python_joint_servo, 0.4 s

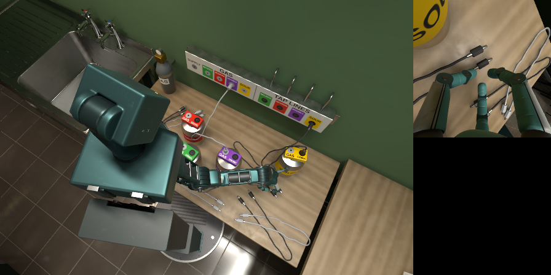R joints 76 14 76 21 -63 101, 177 -452 62, -26 -31 -91, -96 20 20, 25, tips 0 -21 152, 18 10 153, -18 10 152. Torso joints 772. Base. Camera -132 -202 1293, 40 8 -91, 15 -99 -2
arm.servo_j([1.330, 0.237, 1.331, 0.365, -1.092, 1.759])
arm.gripper.move(0.025)
arm.move_thumb(0.000, -0.021, 0.152)
arm.move_index(0.018, 0.010, 0.153)
arm.move_middle(-0.018, 0.010, 0.152)
torso.move(0.772)
base.move(0.000, 0.000, 0.000)

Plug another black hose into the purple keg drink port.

arm.servo_j([1.340, 0.263, 1.254, 0.377, -1.046, 1.736])
arm.move_index(0.018, 0.011, 0.153)
arm.move_middle(-0.018, 0.011, 0.152)
